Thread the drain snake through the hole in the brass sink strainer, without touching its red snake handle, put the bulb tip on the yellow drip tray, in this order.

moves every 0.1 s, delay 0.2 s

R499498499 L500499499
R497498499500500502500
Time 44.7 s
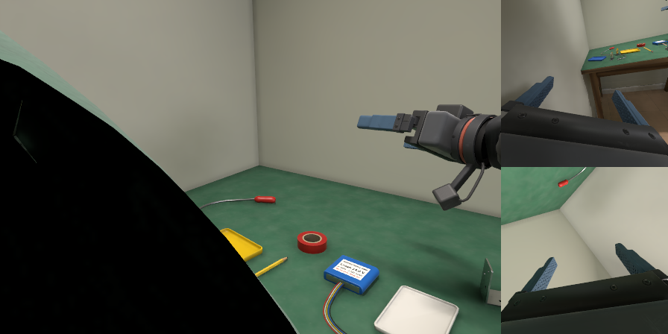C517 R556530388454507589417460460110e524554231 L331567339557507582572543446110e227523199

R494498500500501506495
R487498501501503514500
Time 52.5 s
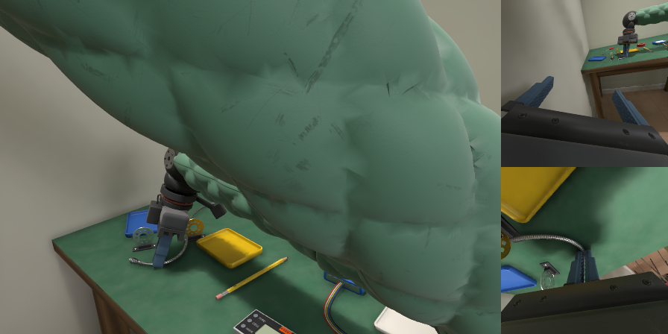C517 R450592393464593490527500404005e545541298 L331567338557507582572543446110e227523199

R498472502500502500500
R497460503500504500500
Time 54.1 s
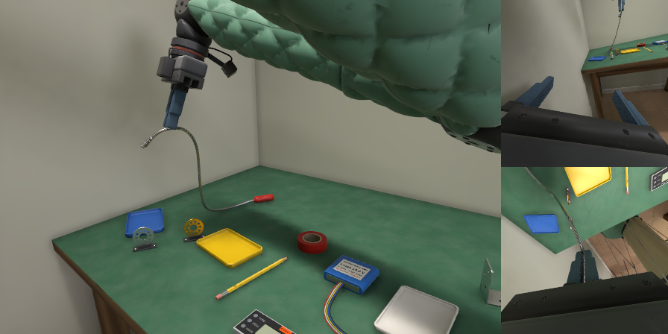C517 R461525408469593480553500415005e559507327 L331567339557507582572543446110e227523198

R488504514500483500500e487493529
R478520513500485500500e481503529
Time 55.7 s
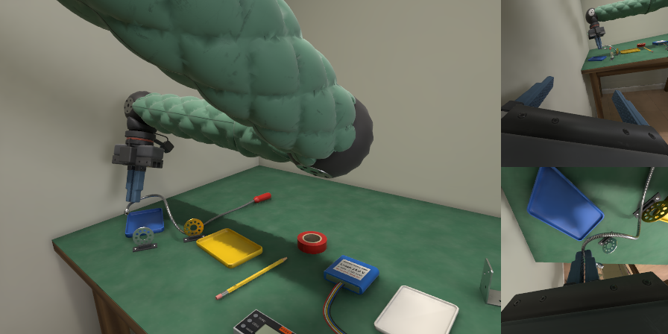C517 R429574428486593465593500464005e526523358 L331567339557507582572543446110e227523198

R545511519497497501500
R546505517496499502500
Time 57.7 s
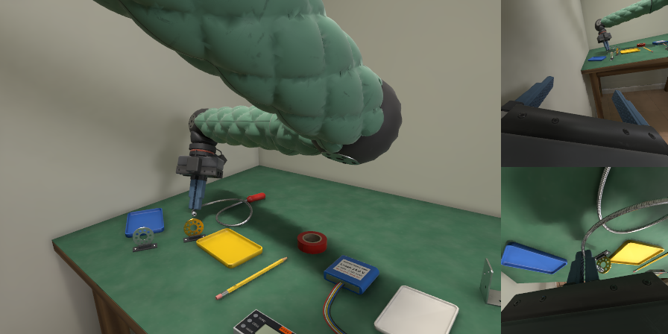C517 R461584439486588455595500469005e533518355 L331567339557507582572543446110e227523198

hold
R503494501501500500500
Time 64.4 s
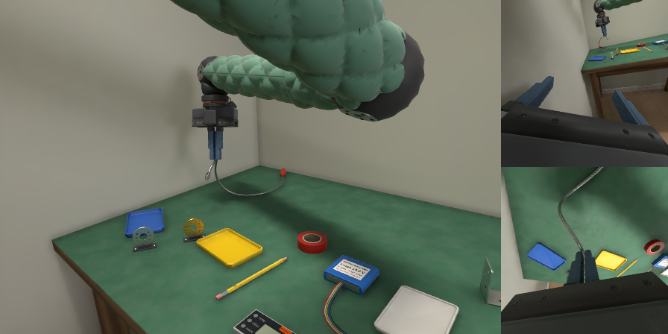C517 R473559455495597476598500480005e539505358 L331567339557507582572543446110e227523198

R477536479491502502500
R483535479490503502500
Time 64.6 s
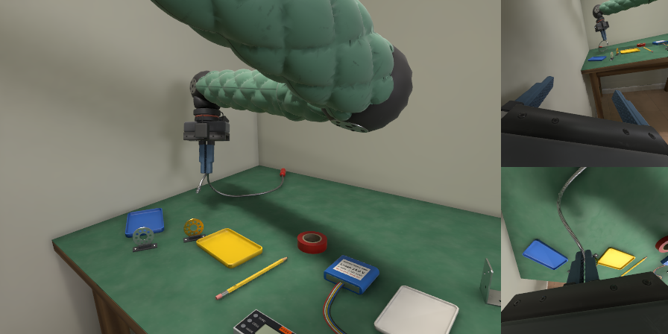C517 R467567451494595471598500480005e536509359 L331567339557507582572543446110e227523198

R487533478491504502500
R493528478493504502500
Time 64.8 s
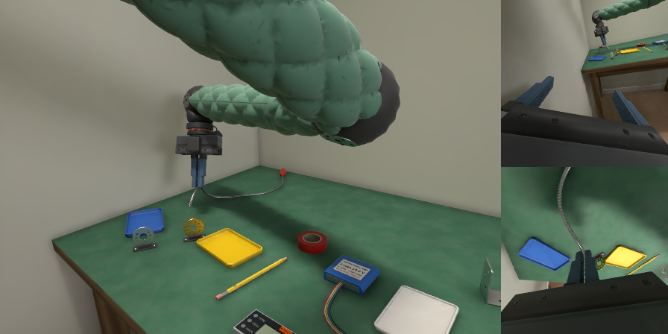C517 R462575447492593465598500479005e533513359 L331567339557507582572543446110e227523198

R499518480495503502500
R501509485
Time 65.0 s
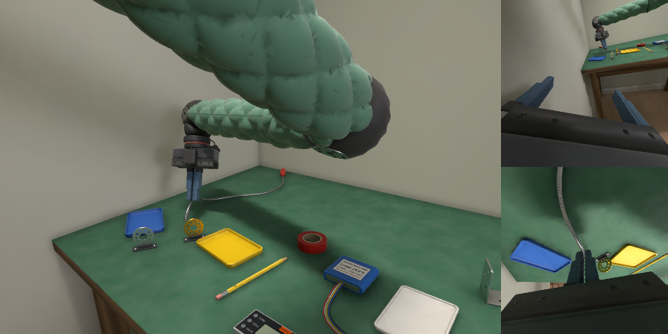C517 R459582442490590459597500476005e530517358 L331567339557507582572543446110e227523198

R501502493
hold
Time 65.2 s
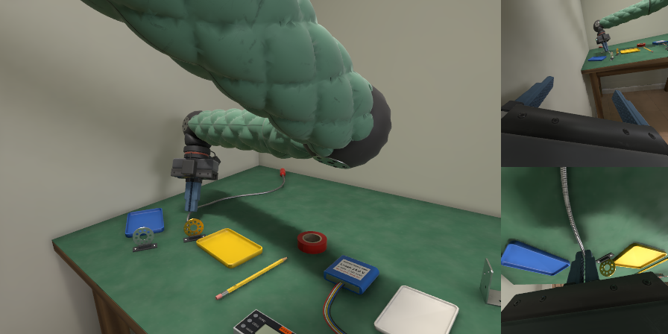C517 R459587438488589455597500474005e531520356 L331567339557507582572543446110e227523198

R500499499
hold
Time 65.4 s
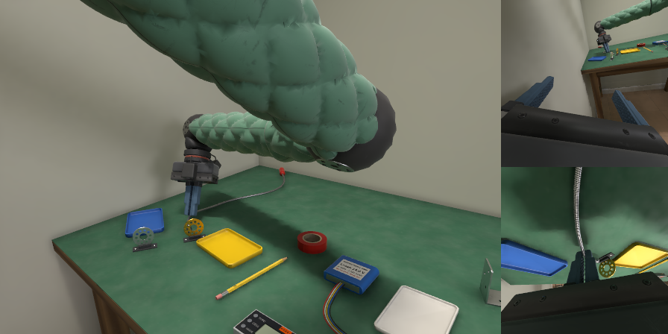C517 R459587437487588455596500474005e531520355 L331566338557507582572543446110e227523198

hold
hold
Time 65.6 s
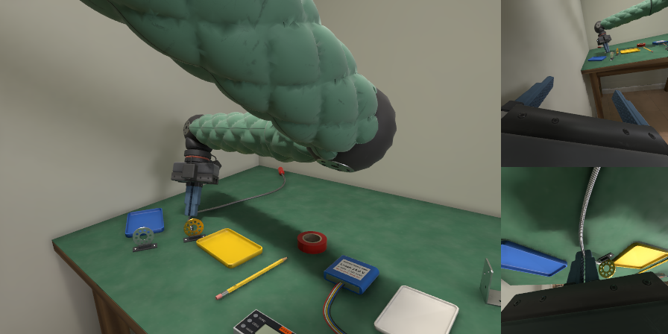C517 R459588437487588455596500474005e531520355 L331567339557507582572543446110e227523198

hold
hold
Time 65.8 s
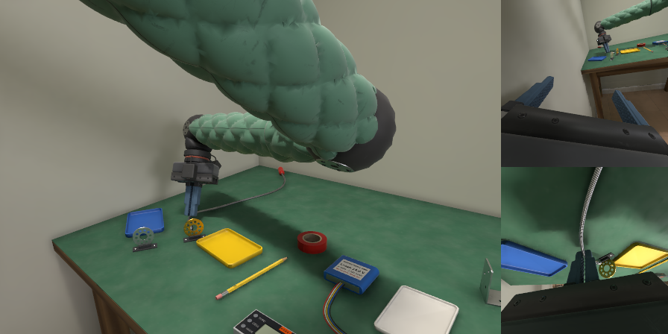C517 R459588437487588455596500474005e531520355 L331567339557507582572543446110e227523198

R501499499
hold
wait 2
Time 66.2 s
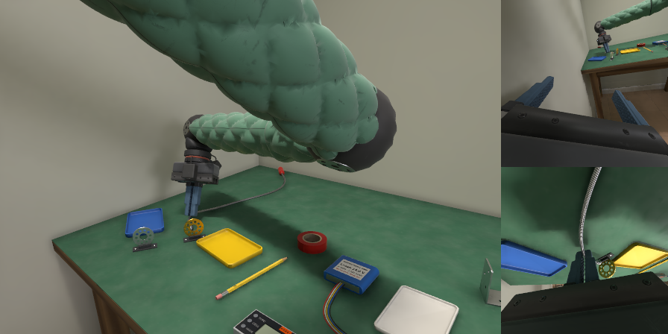C517 R459588437487588455596500474005e531520355 L331567339557507582572543446110e227523198

R502496498497500500500
R504493497495501501500
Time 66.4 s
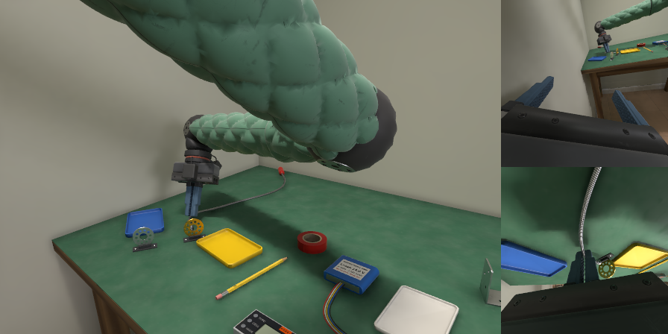C517 R459588437487588455596500474005e531520355 L331567339557507582572543446110e227523198

R505493494495501501500
R505496491497500501500
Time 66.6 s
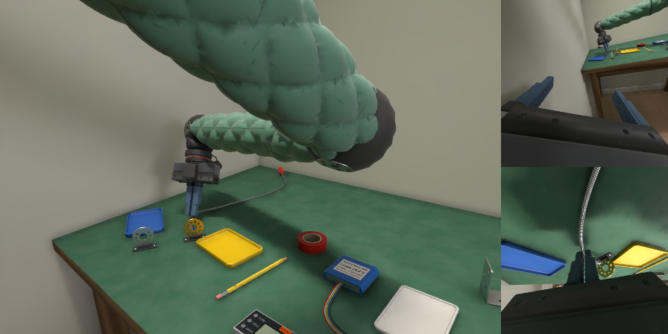C517 R460587437487587453596500473005e531520355 L331567339557507582572543446110e227523198

R505498488498500500500
R505498488499500500500
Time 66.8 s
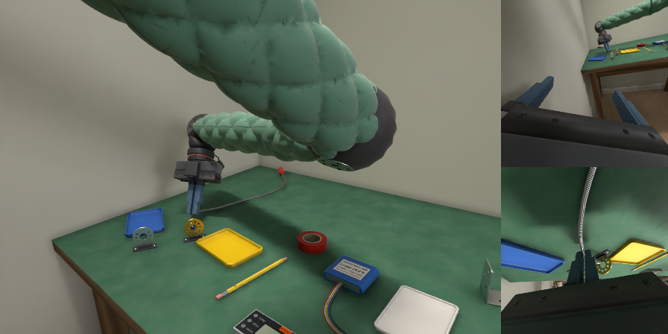C517 R461586435486586450596500473005e532520355 L331567339557507582572543446110e227523198

R504498487500498500500
R503499486500496500500
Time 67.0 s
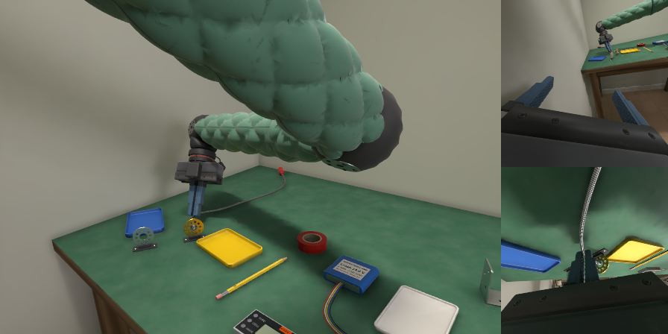C517 R462586433486585449596500473005e533519354 L331567339557507582572543446110e227523198

R502501484500491500500
R502501484500487500500
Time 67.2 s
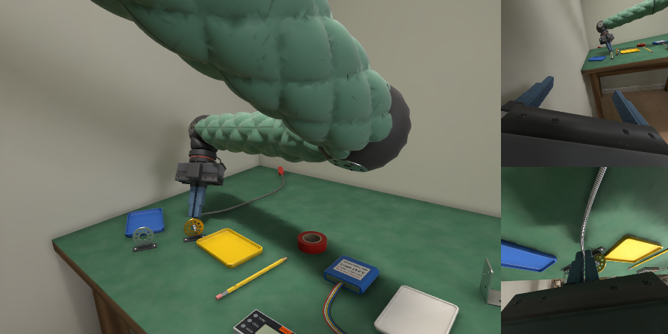C517 R462586431487585449597500475005e534519352 L331567338557507582572543446110e227523198

R501501486500487500500
R501501489499491500500
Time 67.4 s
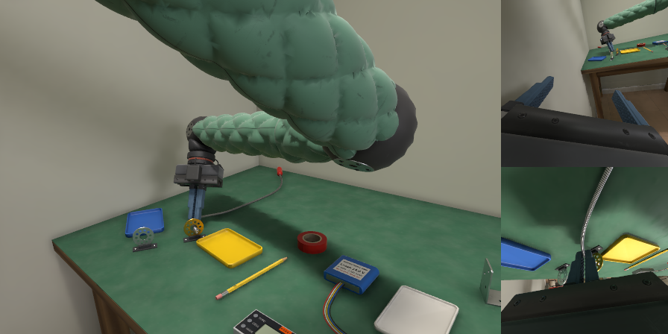C517 R463587428490585448598500482005e536519351 L331567338557507582572543446110e227523198

R501500494499495500500e498498504
hold
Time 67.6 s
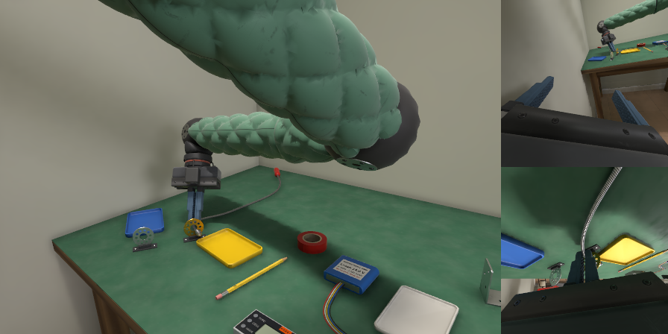C517 R463587425495585448600500490005e536518351 L331567339557507582572543446110e227523198

hold
hold
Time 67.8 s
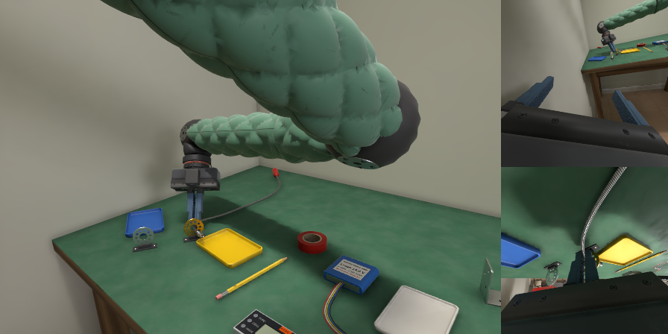C517 R463587424497585447600500493005e536518351 L331567339557507582572543446110e227523198

R499498499
R499498499501500500540
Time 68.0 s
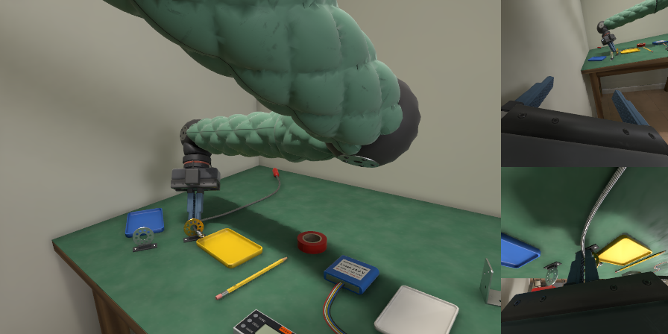C517 R463587424497585447600500493005e537517352 L331567339557507582572543446110e227523198

R499498499501500500540
R500499499500500500540
R500499499500500500540
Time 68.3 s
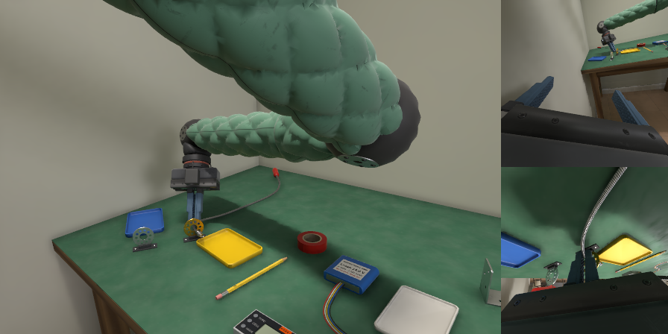C517 R463587424497585447600500493005e537517351 L331567339557507582572543446110e227523198

R500499499500500500540
R500498499500500500521
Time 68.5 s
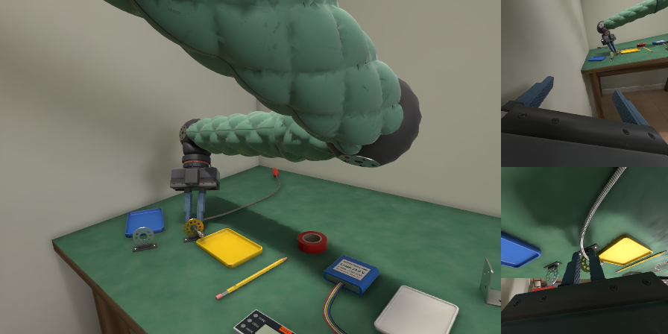C517 R463587424497585447600500493027e537517351 L331567338557507582572543446110e227523198

hold
hold
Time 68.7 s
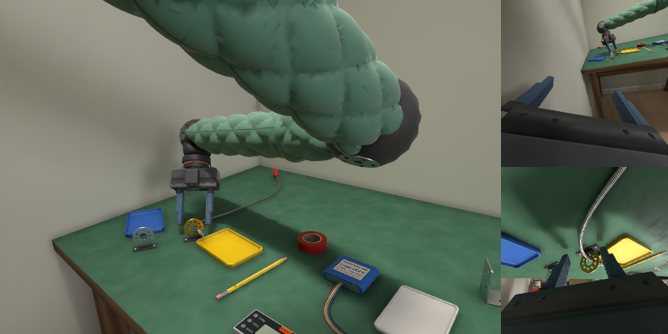C517 R463587424497585447600500493067e537517351 L331567339557507582572543446110e227523198

hold
hold
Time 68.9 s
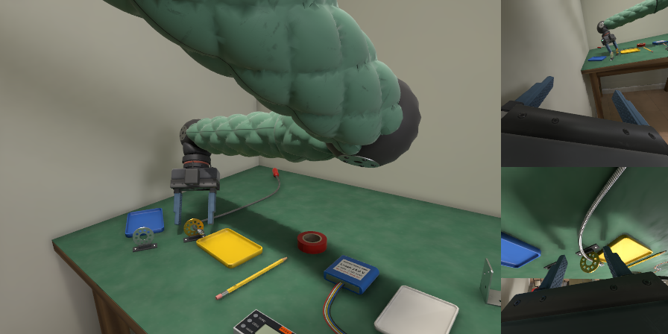C517 R463587424497585447600500493068e537518351 L331567339557507582572543446110e227523198

R501498496501496500500
R501498492503492500500
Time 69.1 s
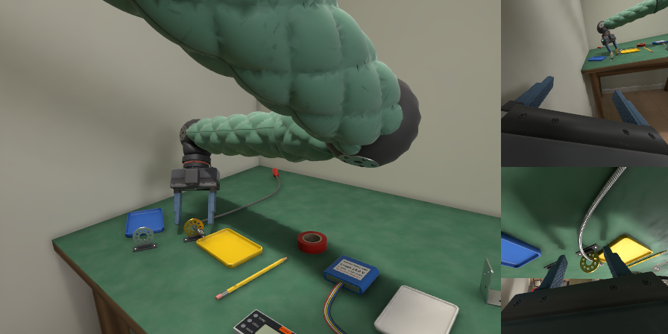C517 R463587424497585447600500493068e537518351 L331567339557507582572543446110e227523198

R502498487504488500500
R503498483505485501500
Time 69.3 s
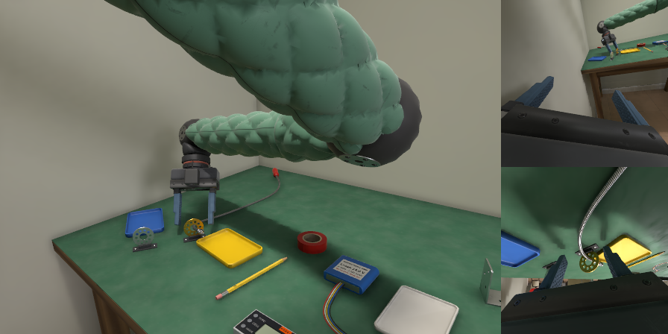C517 R463587423498585448600500497068e537517351 L331567339557507582572543446110e227523198

R505498482506482501500
R506498484507482501500
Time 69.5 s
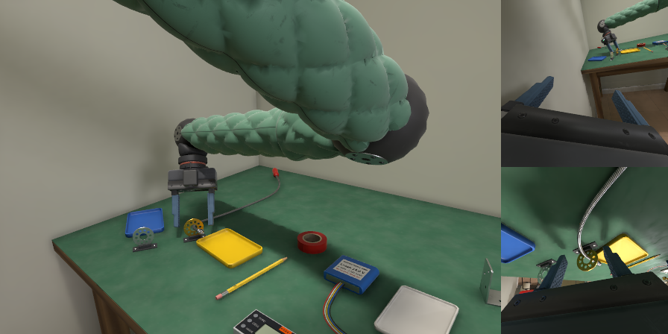C517 R464587421503587451600500506068e538516350 L331567339557507582572543446110e227523198

R508498487507483501500
R510499489507483502500
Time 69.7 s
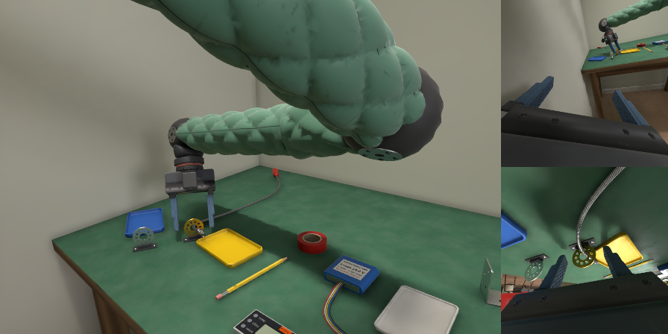C517 R465587417508589455598500519068e541515348 L331567338557507582572543446110e227523198

R510500492506486502500
R508499494504490502500
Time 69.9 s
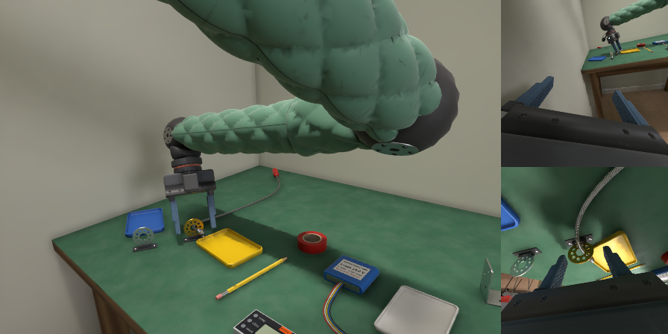C517 R466587415512591461595500530068e544513347 L331567338557507582572543446110e227523198

R504499496502495501500
hold
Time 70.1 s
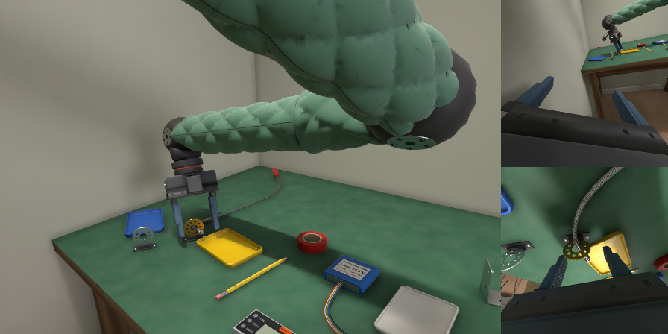C517 R468587413515593466592500540068e547511344 L331567338557507582572543446110e227523198

hold
R499499499500500500460
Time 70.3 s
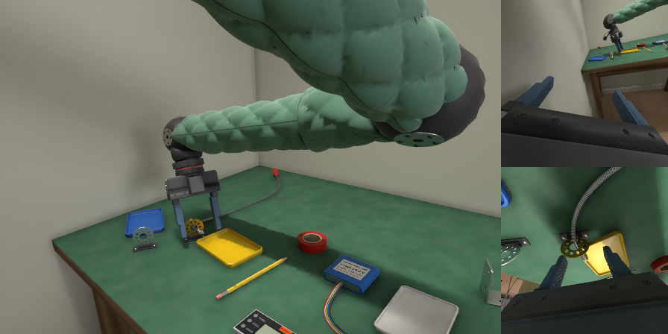C517 R469587413515593468591500542068e548509343 L331567338557507582572543446110e227523198

R500498499500500500460
R500498499500500500460
R500498499500500500460
